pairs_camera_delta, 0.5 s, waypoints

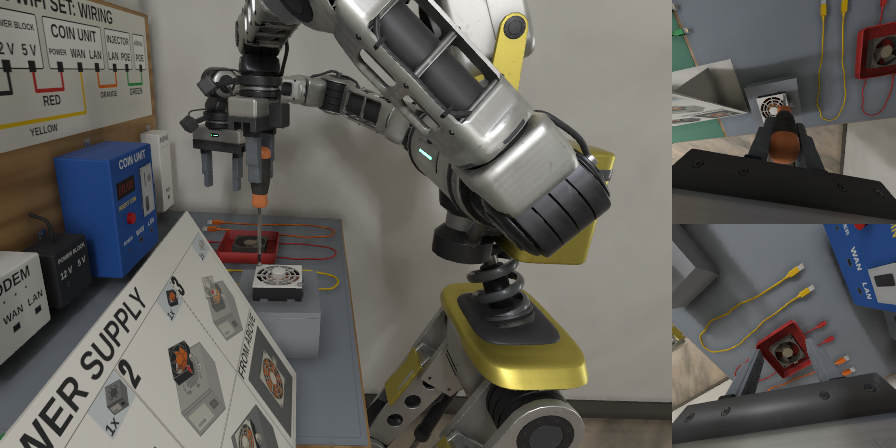R -249 -90 926, -6 94 34, -95 -16 27, 60. L -124 -84 697, -5 94 33, 33 -29 90, 29. Base. Camera 447, 6 -94 -34

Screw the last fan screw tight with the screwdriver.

R: position x=+0 y=+0 z=+0 | L: position x=-1 y=+0 z=+1 rotation rx=+4.5 ry=-62.9 rz=-22.8 grip=-29 | base forward=+0 left=+0 turn_left=+0.0
